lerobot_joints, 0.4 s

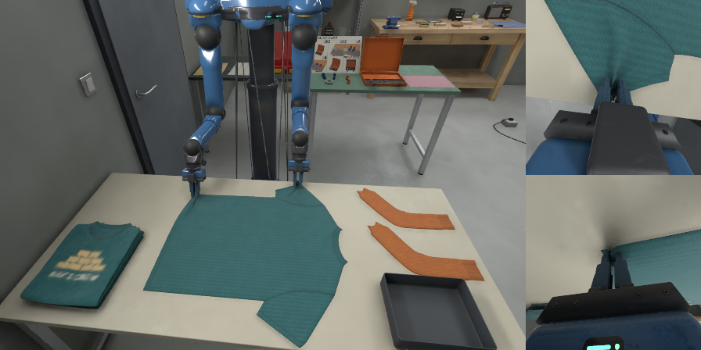R joints 5 -1 96 2 -75 -5, 507 -244 18, 35 0 -94, -1 100 0, 11. L joints 1 -19 112 0 -73 -1, 394 222 18, 34 0 -94, 1 -100 0, 15. Torso joints 696. Base. Camera 1453 208 907, -78 -11 -62, -12 99 -3
{"right_j1.pos": 4.8, "right_j2.pos": -0.8, "right_j3.pos": 95.7, "right_j4.pos": 1.9, "right_j5.pos": -74.7, "right_j6.pos": -5.4, "right_grip.pos": 12, "left_j1.pos": 1.4, "left_j2.pos": -18.7, "left_j3.pos": 112.2, "left_j4.pos": 0.4, "left_j5.pos": -73.4, "left_j6.pos": -0.8, "left_grip.pos": 16, "t1.pos": 696.4, "forward.pos": 0.0, "left.pos": 0.0, "turn_left.pos": 0.0}

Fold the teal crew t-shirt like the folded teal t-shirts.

{"right_j1.pos": 4.1, "right_j2.pos": -0.7, "right_j3.pos": 95.2, "right_j4.pos": 1.8, "right_j5.pos": -74.7, "right_j6.pos": -4.7, "right_grip.pos": 9, "left_j1.pos": 1.2, "left_j2.pos": -18.8, "left_j3.pos": 112.0, "left_j4.pos": -0.2, "left_j5.pos": -73.0, "left_j6.pos": -0.6, "left_grip.pos": 8, "t1.pos": 696.0, "forward.pos": 0.0, "left.pos": -0.1, "turn_left.pos": 0.0}
